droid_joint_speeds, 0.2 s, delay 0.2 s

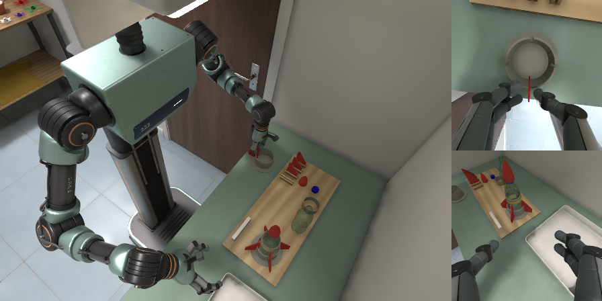R joints -1 32 118 60 -79 54, 480 -212 218, 39 55 -74, 82 -58 0, 90, tips 0 -54 145, 12 53 147, -12 53 147. L joints -24 37 122 31 -93 113, 297 354 70, 0 4 -100, 8 -100 -4, 17, tips 0 20 146, 12 -15 146, -12 -14 146. Torso joints 816. Base. Camera 633 -385 1060, -35 51 -79, 80 61 3

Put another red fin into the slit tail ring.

[0.00, 0.00, -0.01, 0.00, 0.00, 0.00, 0.28, 0.000, 0.000, 0.000, 0.000, 0.000, 0.000, 0.000, 0.000, 0.000, 0.21, 0.13, 0.01, 0.23, -0.13, -0.94, 0.89, 0.000, -0.008, -0.003, 0.000, 0.000, 0.000, 0.000, 0.000, 0.000, 0.000, 0.000, 0.000, 0.00]
